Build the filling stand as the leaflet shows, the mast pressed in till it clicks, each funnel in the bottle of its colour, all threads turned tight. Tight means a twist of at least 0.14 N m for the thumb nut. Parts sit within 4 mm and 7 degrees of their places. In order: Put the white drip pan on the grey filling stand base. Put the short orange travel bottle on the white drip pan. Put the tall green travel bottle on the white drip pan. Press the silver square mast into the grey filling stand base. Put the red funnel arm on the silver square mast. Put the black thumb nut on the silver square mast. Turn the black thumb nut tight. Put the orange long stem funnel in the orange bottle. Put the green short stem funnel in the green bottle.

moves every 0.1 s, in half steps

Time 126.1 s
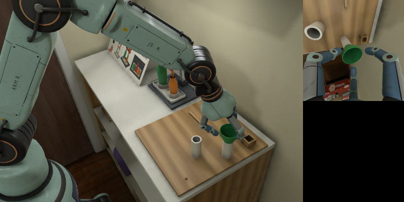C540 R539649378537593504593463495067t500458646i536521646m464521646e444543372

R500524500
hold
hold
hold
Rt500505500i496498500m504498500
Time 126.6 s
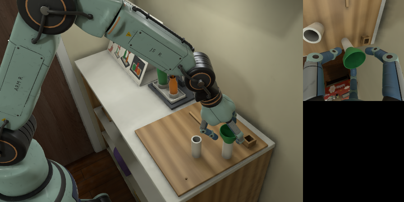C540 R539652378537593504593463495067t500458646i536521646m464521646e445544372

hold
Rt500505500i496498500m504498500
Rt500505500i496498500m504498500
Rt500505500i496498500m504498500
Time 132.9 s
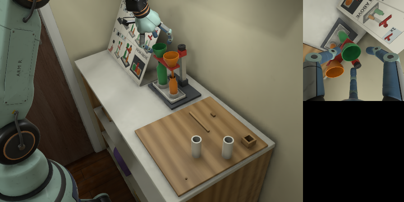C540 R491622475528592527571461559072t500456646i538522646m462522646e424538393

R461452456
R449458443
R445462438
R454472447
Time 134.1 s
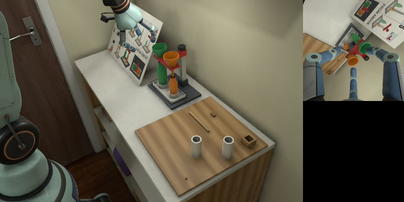C540 R477612459527592527571461559072t500456646i538522646m462522646e410529375

hold
hold
hold
hold
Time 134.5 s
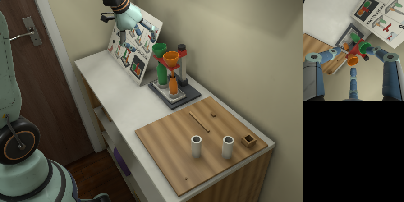C540 R477612459527592527571461559072t500456646i538522646m462522646e410529375

done
